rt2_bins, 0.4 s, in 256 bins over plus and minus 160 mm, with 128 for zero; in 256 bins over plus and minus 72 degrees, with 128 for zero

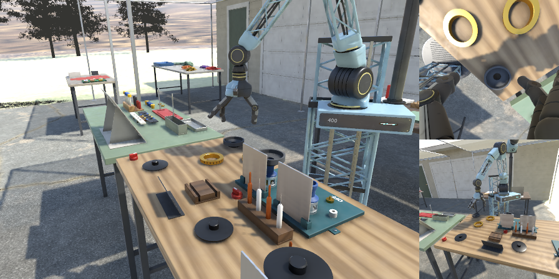R 220 -453 1019, 0 -1 -100, 6 -100 1, 118, tips 0 -72 176, 30 125 157, 0 69 178, -30 125 157. Base. Camera 1430 -121 1362, -88 -34 -33, -36 93 -3

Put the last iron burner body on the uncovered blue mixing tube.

0 87 102 83 128 128 141 57 128 128 128 128 128 128 128 128 128 128 128 128 128 128 128
